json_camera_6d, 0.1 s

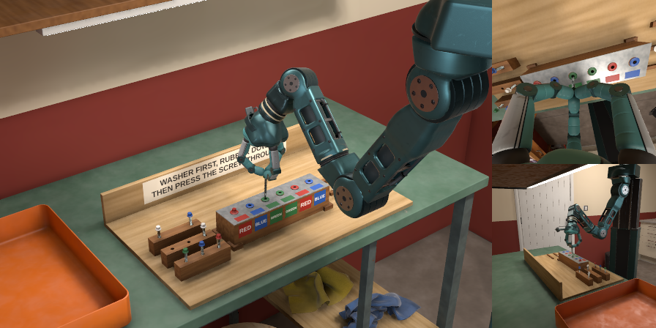R 45 27 1678, 2 87 49, 99 6 -13, 4, tips 0 -10 136, 9 5 137, -9 5 137. Base. Camera 987, -1 -87 -49
{"arm": {"position": [0.045, 0.027, 1.678], "rotation": [0.140, -0.490, 0.860, 0.990, 0.055, -0.130], "gripper": 0.004, "thumb": [0.000, -0.010, 0.136], "index": [0.009, 0.005, 0.137], "middle": [-0.009, 0.005, 0.137]}, "base": [0.000, 0.000, 0.000]}

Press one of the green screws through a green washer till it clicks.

{"arm": {"position": [0.045, 0.043, 1.687], "rotation": [0.141, -0.490, 0.860, 0.990, 0.056, -0.130], "gripper": 0.003, "thumb": [0.000, 0.004, 0.125], "index": [-0.011, -0.006, 0.118], "middle": [0.011, -0.006, 0.118]}, "base": [0.000, 0.000, 0.000]}
